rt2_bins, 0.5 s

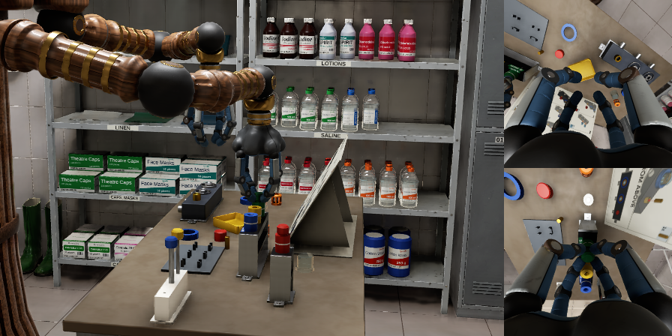R 648 100 161, 1 1 -100, 73 -68 0, 20, tips 0 -20 178, 19 0 178, 0 20 178, -20 0 178. L 478 319 259, 0 0 -100, -96 27 0, 40, tips 0 30 179, 30 0 178, 0 -30 178, -30 0 179. Base. Camera 872 -1638 601, -14 97 -21, 99 14 1

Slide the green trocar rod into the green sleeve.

0 128 128 129 128 128 128 215 128 119 130 138 128 131 128 137 130 117 128 131 128 128 128 128 128 128 202 128 128 128 128 128 128 128 128 128 128 128 128 128 128 128
